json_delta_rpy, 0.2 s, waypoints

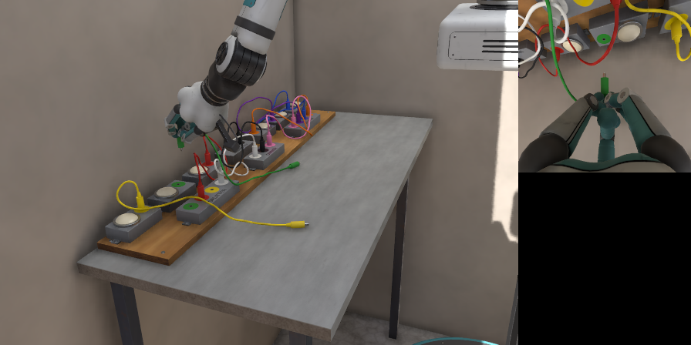R 650 266 169, 73 -24 -65, 68 39 62, 21, tips 0 22 111, -7 6 129, 6 7 145, 15 -17 84, -8 -3 144. Base. Camera 78 1074 473, 41 -83 -38, -91 -42 -5

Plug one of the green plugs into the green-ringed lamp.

{"arm": {"position": {"x": 17.6, "y": -6.1, "z": -4.0}, "rotation": {"roll": 0.1, "pitch": -1.5, "yaw": -0.5}, "grip": 0.11, "thumb": {"thumb_x": 0.0, "thumb_y": 5.2, "thumb_z": -9.0}, "index": {"index_x": -9.8, "index_y": 0.0, "index_z": -11.0}, "middle": {"middle_x": -7.3, "middle_y": -6.1, "middle_z": -5.4}, "ring": {"ring_x": -3.1, "ring_y": 0.5, "ring_z": 9.4}, "little": {"little_x": 8.0, "little_y": 5.5, "little_z": -5.8}}}
